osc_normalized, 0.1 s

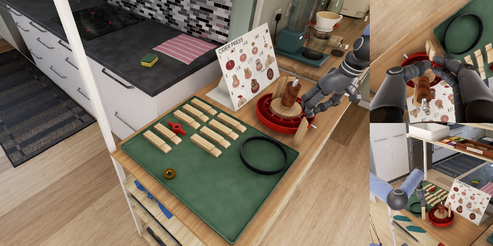R 592 -426 184, 20 7 -98, 37 92 14, 3, tips 0 -12 173, 15 14 176, -15 13 176. Base. Camera 295 296 736, 61 -38 -69, -53 -85 -1

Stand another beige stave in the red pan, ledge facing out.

[0.012, 0.009, -0.018, -0.022, 0.069, -0.056, 0.76, 0.000, 0.000, 0.000, 0.000, 0.000, 0.000, 0.000, 0.000, 0.000, 0.000, 0.000, 0.000]
